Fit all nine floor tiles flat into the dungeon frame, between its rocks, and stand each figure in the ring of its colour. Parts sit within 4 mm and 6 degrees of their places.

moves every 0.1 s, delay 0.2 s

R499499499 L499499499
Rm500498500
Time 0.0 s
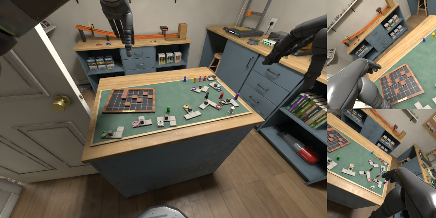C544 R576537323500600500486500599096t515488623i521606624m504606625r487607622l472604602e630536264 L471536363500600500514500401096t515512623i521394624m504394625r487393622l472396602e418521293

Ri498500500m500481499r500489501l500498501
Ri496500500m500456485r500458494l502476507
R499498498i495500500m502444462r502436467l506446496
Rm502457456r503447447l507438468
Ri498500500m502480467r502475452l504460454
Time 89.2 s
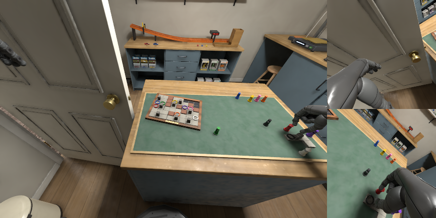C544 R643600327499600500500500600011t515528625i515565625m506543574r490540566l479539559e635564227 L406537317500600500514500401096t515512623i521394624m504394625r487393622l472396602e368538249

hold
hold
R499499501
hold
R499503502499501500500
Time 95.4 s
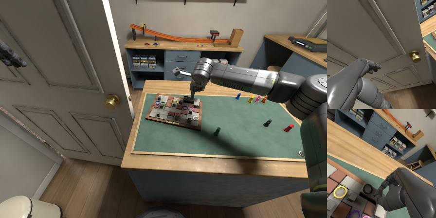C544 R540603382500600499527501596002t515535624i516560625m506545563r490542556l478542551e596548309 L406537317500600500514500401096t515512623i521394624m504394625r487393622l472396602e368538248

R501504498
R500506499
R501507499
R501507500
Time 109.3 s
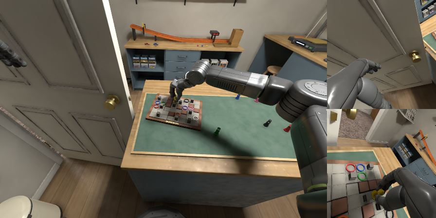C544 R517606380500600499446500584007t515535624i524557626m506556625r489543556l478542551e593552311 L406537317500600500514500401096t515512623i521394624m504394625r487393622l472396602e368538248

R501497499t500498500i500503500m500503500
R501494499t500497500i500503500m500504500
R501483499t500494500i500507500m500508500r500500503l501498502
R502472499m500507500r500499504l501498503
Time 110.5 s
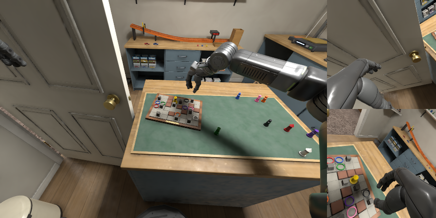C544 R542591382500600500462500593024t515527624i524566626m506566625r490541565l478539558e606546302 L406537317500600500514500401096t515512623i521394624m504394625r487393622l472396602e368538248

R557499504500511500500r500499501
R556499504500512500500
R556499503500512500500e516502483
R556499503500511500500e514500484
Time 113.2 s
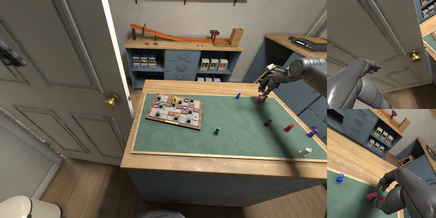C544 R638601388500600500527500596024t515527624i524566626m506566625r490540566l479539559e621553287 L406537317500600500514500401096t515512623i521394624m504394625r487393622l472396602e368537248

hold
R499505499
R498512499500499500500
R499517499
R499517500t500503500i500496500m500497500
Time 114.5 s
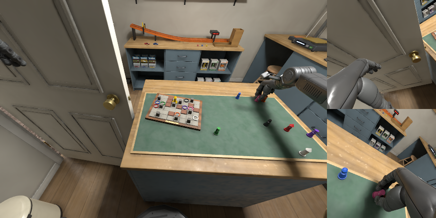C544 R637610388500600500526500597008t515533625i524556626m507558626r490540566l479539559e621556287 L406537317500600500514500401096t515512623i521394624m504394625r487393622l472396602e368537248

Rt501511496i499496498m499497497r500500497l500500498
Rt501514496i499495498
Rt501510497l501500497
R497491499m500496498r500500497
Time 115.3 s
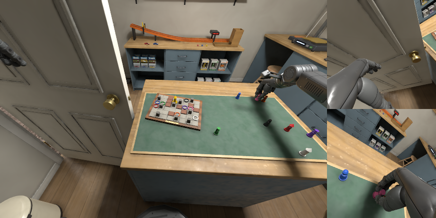C544 R635605388500600500524500597005t515535624i524555625m506557625r490540562l479540556e621554286 L406537317500600500514500401096t515512623i521394624m504394625r487393622l472396602e368537248

R447479488500484500500t502511497l500501498e506493491
R445488487500484500500t502512497i499493498m500494498r500501497l500501498e505498492
R444492488500483500500t502513496l500501498e503498495
R444498486499483500500r500501498e501500499
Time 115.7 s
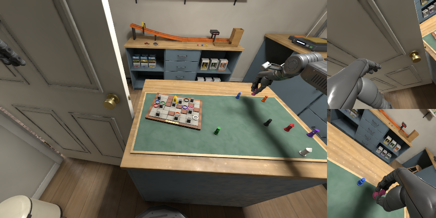C544 R618595385500600501506499600005t515535624i524555626m506557625r490541559l478540553e624551282 L406537317500600500514500401096t515512623i521394624m504394625r487393622l472396602e368537248

R444498487499483500500i498493497e499500502
R443497488500483501500r500501499l500501499e498499503
R443499487500483501500e496498506
R444499487500484501500
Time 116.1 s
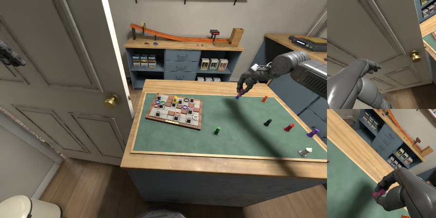C544 R595594379501600500483500599005t515535624i524554626m506557625r490541557l478541552e624550282 L406537317500600500514500401096t515512623i521394624m504394625r487393622l472396602e368537248

R443499487500483500500r500502499
R443500487500483500500
R444499488500483500500
R444501487500483501500e488497516
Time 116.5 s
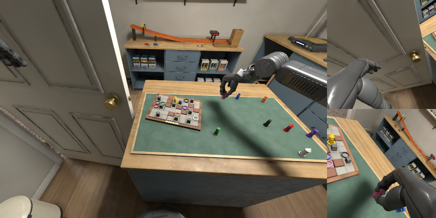C544 R573595375501600500460500592005t515535624i524555626m506557625r490543556l478542551e622550286 L406537317500600500514500401096t515512623i521394624m504394625r487393622l472396602e368538248

R444503487500483501500
R447506488500484500500
R452510489500486500500
R463514491500489500500
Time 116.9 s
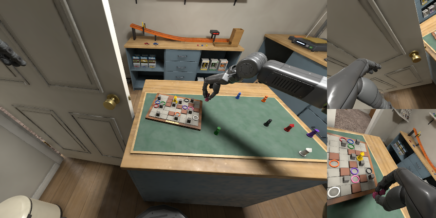C544 R550595370500600500440500580005t515535624i524555626m506557625r490543556l478542551e616549293 L406537317500600500514500401096t515512623i521394624m504394625r487393622l472396602e368537248

R478515494500493501500
R490512497
hold
R500501499
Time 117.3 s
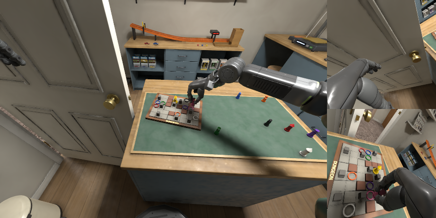C544 R537601367500600500430500571005t515535624i524555626m506557625r490543556l478542551e612552297 L406537317500600500514500401096t515512623i521394624m504394625r487393622l472396602e368537248

R501499499500500500500
hold
R500499499
R500502498
R501504497
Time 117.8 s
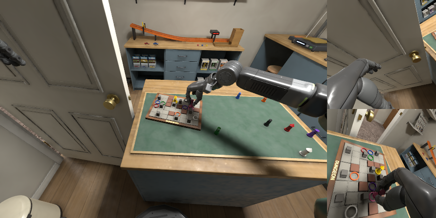C544 R536602367500600500430500571005t515535624i524555626m506557625r490543556l478542551e612552298 L406537317500600500514500401096t515512623i521394624m504394625r487393622l472396602e368537248

R501505498
R501504499
R500505499
R500505499
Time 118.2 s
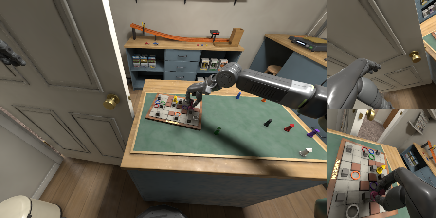C544 R537604366500600500430500571005t515535624i524555626m506557625r490543556l478542551e612553297 L406537317500600500514500401096t515512623i521394624m504394625r487393622l472396602e368537248

R500504499
hold
hold
R501497499e500495500
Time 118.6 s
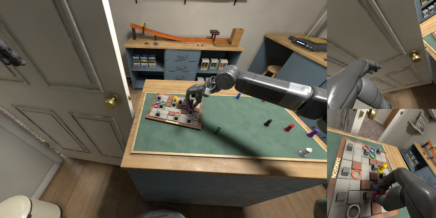C544 R536606366500600500430500571005t515535624i524554625m506556625r490543556l478542551e612553297 L406537317500600500514500401096t515512623i521394624m504394625r487393622l472396602e368537248

R501494499
R501491499
R500491498
hold
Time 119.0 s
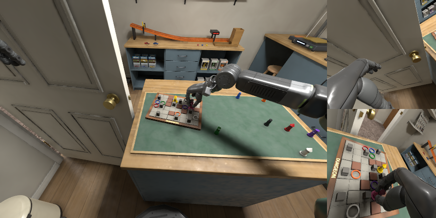C544 R537604366500600500430500571005t515535624i524554625m506556625r490543556l478542551e612552297 L406536317500600500514500401096t515512623i521394624m504394625r487393622l472396602e368537248

R500497499m499493497
hold
hold
hold
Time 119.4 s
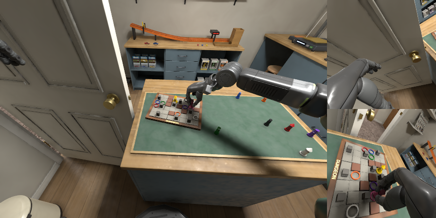C544 R537603366500600500430500571005t515535624i524554625m506556625r490543556l478542551e612551297 L406536317500600500514500401096t515512623i521394624m504394625r487393622l472396602e368537248

hold
hold
R501499499
R502499499
hold
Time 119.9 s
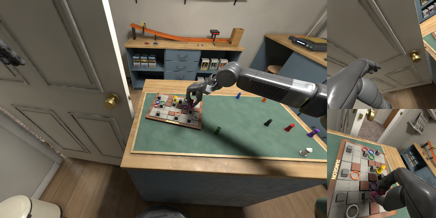C544 R537603366500600500430500571005t515535624i524554625m505556625r490543556l478542551e612551297 L406536317500600500514500401096t515512623i521394624m504394625r487393622l472396602e368537248

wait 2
R500499499
R500500500
R500502500
R500503499
R500505499
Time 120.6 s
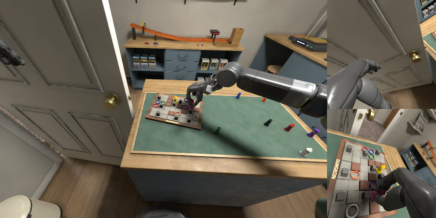C544 R537603366500600500430500571005t515535624i524554625m505556625r490543556l478542551e612552297 L406536317500600500514500401096t515512623i521394624m504394625r487393622l472396602e368537248

R500505499
R501504499
hold
hold
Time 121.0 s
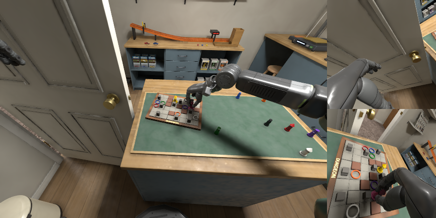C544 R537605366500600500430500571005t515535624i524554625m505556625r490543556l478542551e612552297 L406536317500600500514500401096t515512623i521394624m504394625r487393622l472396602e368537248

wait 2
R500499499t501509497i499495498m500495497
R500498499500501500500t500503499i499498499m500498499
Rt500499500i500501500m500501500
Rt500499500i500502500m500502500
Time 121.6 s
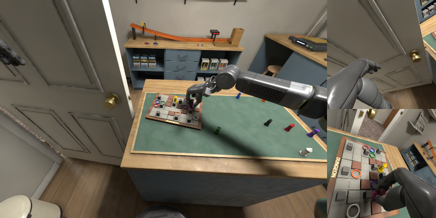C544 R537606366500600500430500571005t515535624i524554625m505556625r490543556l478542551e612552297 L406536317500600500514500401096t515512623i521394624m504394625r487393622l472396602e368537248

R501497499t500499500i500502500m500502500
R501494499t500498500i500502500m500502500
R501481499t500495500i500507500m500506500r500499501l500499501
R502469498t500493500i500510500m500508500r500499502
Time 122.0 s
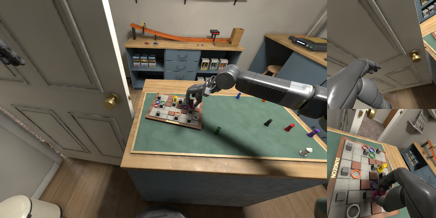C544 R537605366500600500430500572009t515533624i524557625m505558625r490543556l478542551e612552297 L406536317500600500514500401096t515512623i521394624m504394625r487393622l472396602e368537248

R510462493t500495500i500508500r500498506l501498505
R521465486t500498500m501504500r500499504l501499503
R537477478m501501500r500498507l501499506
R547490472e531499460
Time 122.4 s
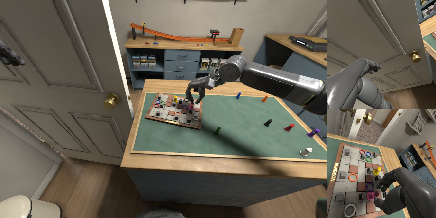C544 R539594365500600500430500572024t515527624i524566625m505566625r490542559l478540554e615549294 L406536317500600500514500401096t515512623i521394624m504394625r487393622l472396602e368537248

R553499470r500499505l500499504e532504454
R554499469l500500502
R553501469
R552499469
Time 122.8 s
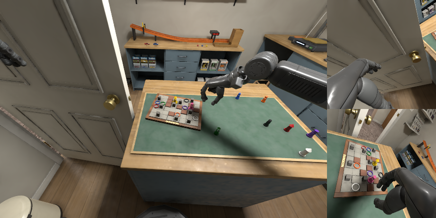C544 R558590355500600501430499572024t515527624i524566625m506566625r490540565l478539559e627551277 L406537317500600500514500401096t515512623i521394624m504394625r487393622l472396602e368538248

R552499469
R553499469
R553499469
R553499469
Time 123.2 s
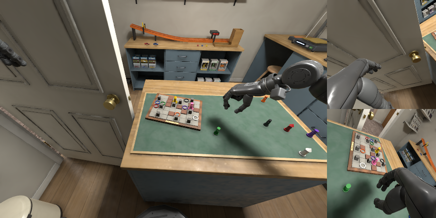C544 R579590342500600501430499572024t515527624i524566625m506566625r490540566l478540559e635554257 L406537317500600500514500401096t515512623i521394624m504394625r487393622l472396602e368537248

R552500470e505509459
R552499470e502511462
R552500470
R552500470
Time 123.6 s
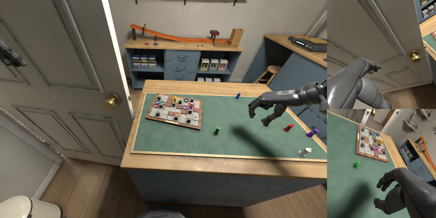C544 R600590330500600501430499572024t515527624i524566625m506566625r490540566l478540559e637558239 L406537317500600500514500401096t515512623i521394624m504394625r487393622l472396602e368538248

R552502470
R551504471
R550510472e497507480
R545516474e496508482
